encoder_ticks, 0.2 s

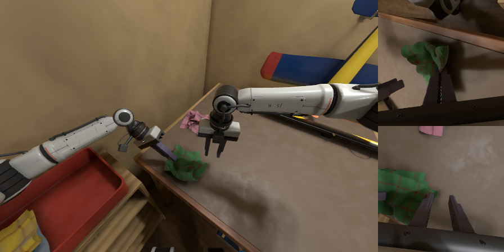R joints 94 28 -102 101 -89 79 82, 441 -96 864, 1 0 -100, -16 -99 0, 37. L joints 54 40 -65 91 99 -72 -156, 442 71 821, -16 -62 -77, 19 74 -64, 3. Torso joints 339. Base. Head 0 45. Camera 151 0 1311, 71 0 -71, 0 -100 0
3117,2372,884,3203,1036,2947,2980,37,2666,2509,1309,3083,3180,1232,274,3,339,0,0,2048,2050,2560

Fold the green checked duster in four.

3129,2368,866,3204,1045,2932,2920,37,2666,2509,1310,3084,3180,1232,274,0,339,0,0,2048,2051,2560
